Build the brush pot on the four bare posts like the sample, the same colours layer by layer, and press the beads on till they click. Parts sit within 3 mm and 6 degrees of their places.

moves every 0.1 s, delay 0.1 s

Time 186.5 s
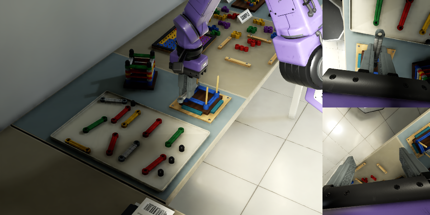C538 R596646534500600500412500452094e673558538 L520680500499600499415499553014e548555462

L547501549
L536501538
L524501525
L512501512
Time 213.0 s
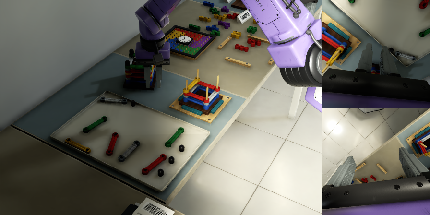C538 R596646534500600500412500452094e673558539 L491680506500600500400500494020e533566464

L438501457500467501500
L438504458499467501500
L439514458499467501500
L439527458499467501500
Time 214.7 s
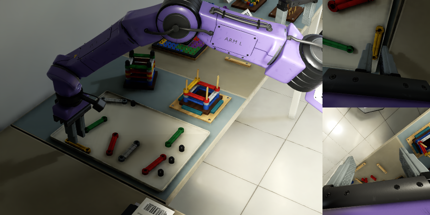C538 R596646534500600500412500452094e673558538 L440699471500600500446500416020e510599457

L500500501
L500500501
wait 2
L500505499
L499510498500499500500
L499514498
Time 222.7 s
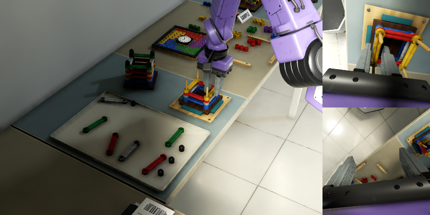C538 R596646534500600500412500452094e673558538 L539694519500600500416500554024e549565481

L497464496
L489466484500501500500
L480476470500502500500
L470488454499503499500
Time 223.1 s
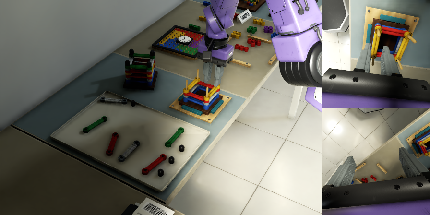C538 R596646534500600500412500452094e673558539 L538683518500600500416499554024e550559472

L463495445499504499500
L459499439499504500500
L458501437500504500500
L458501437500504501500
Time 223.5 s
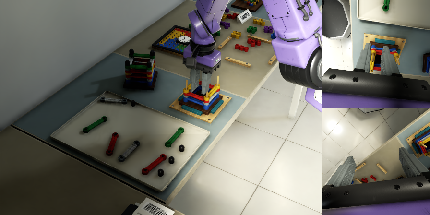C538 R596646534500600500412500452094e673558539 L526680500501600500418500558024e544556455

L459504436499504501500e495500470
L458514436499505501500e494503488
L457526437499505501500e484510498
L457540438499504501500e468522495
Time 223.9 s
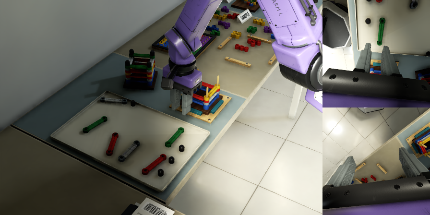C538 R596646534500600500412500452094e673558539 L511682478501600501421500562024e541556442

L460546442499504501500
L469540453
L480527468499502501500
L490513484
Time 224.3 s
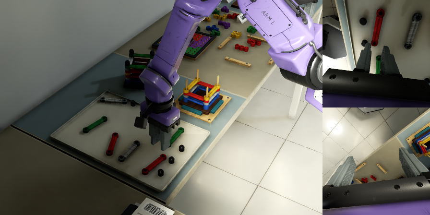C538 R596646534500600500412500452094e673558539 L498696458501600501424500566024e529566438

hold
hold
L499500500
hold
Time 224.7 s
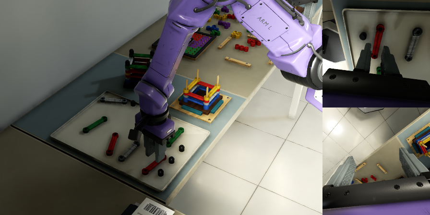C538 R596646534500600500412500452094e673558539 L495699454500600500425500566024e526568436

hold
hold
L499505500
L499511500
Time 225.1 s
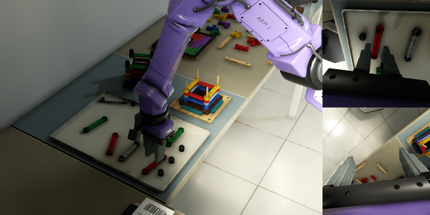C538 R596646534500600500412500452094e673558539 L495700454500600500425500566024e526568437

L499517499
L499518499
L499514500
L500509501
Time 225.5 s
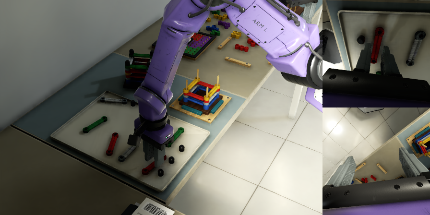C538 R596646534500600500412500452094e673558539 L495705453500600500425500566024e523572438

L501505500
L501502500500500500487
hold
L500500500
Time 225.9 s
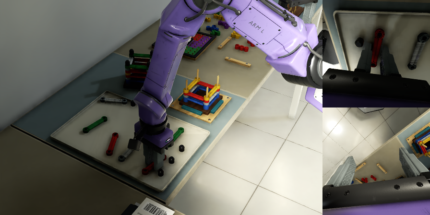C538 R596646534500600500412500452094e673558539 L495707454500600500425500566022e521574439

hold
L500499500500500500495
L500494500
L501486500
L503470504500497500500
L507455511500493500500e531468502
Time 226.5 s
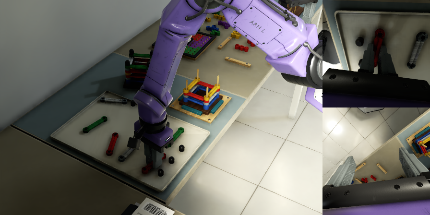C538 R596646534500600500412500452094e673558539 L495705454500600500425500566014e522572438

L515445530500482500500e543460519
L525444547500471500500
L533456562500462500500
L537471568500458499500
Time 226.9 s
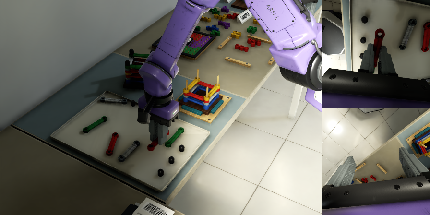C538 R596646534500600500412500452094e673558539 L498690460499600500417499555014e536559444

L538486570500456499500
L538495570501455499500
L539500570501455499500
L539501571501455499500
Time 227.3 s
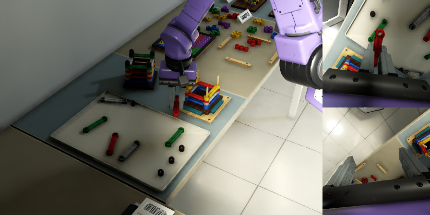C538 R596646534500600500412500452094e673558538 L512680486499600499400499500014e551554463

L540501572501455499500
L540501571501456499500
L539501570501457499500e537517536
L536501566501459500500e525516527
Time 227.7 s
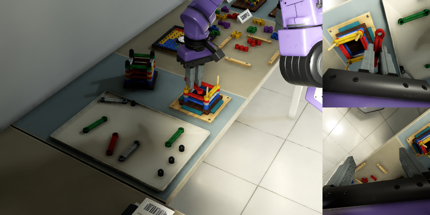C538 R596646534500600500412500452094e673558538 L525680511499600499415499448014e566558481

L529501551501468500500e512512517
L519501534501478499500e502507509
L510501517501489499500e498503503
L504501507
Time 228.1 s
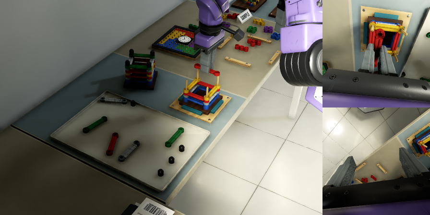C538 R596646534500600500412500452094e673558538 L535680530499600499443499418014e573563488

hold
hold
hold
hold
hold
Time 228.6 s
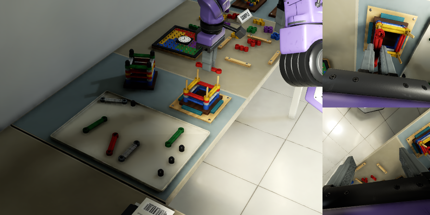C538 R596646534500600500412500452094e673558538 L536680532500600500446500416014e572563489

L499500499
hold
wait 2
L501502499500499500500
L501505499e495500500
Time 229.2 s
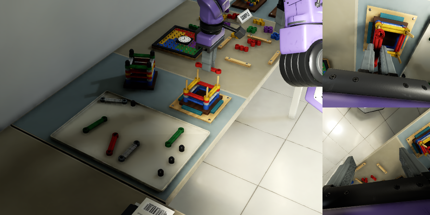C538 R596646534500600500412500452094e673558538 L536680532500600500446500416014e572563489

L501509500e491502501
L500511500e489503502
L500514500
L500517500
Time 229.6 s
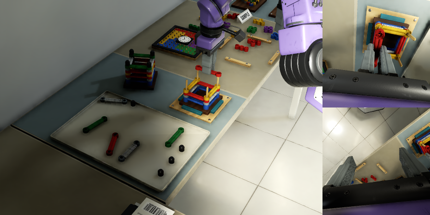C538 R596646534500600500412500452094e673558538 L536683532500600499447500415014e569564489

L501519500
L501519500
L500515500
L500511500501500500510
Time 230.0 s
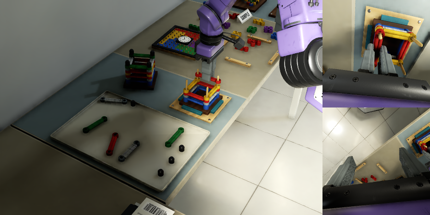C538 R596646534500600500412500452094e673558538 L536690532500600499447500415014e567567492

hold
hold
L500500500
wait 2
L500493500
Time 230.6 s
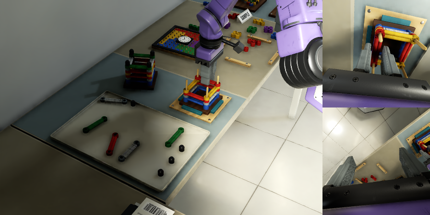C538 R596646534500600500412500452094e673558538 L536692532500600500447500415024e565568493

L499485499
L494473495500503500500
L486467488500506500500
L470472475500514500500
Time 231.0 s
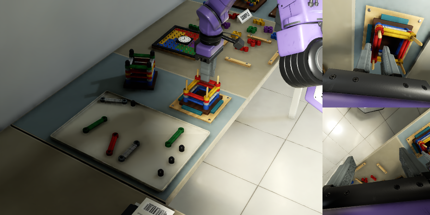C538 R596646534500600500412500452094e673558539 L536688531500600500446500416024e566566491

L454484463500521500500
L443494454499526500500
L438499451499528500500
L438500450500528501500
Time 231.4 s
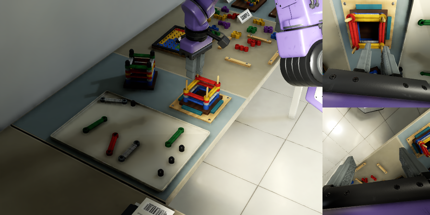C538 R596646534500600500412500452094e673558539 L522680520500600500429501430024e557560480

L438500449500529501500
L438500449500529501500
L437502449499529501500
L437512448499529501500
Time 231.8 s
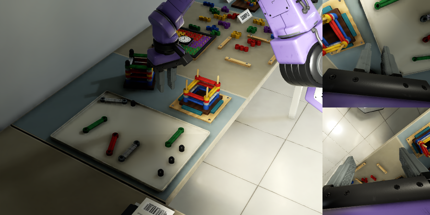C538 R596646534500600500412500452094e673558539 L500680502500600501409501459024e541561466

L437523449499529501500
L438539450500528501500
L441548453500526501500
L454543462499520501500
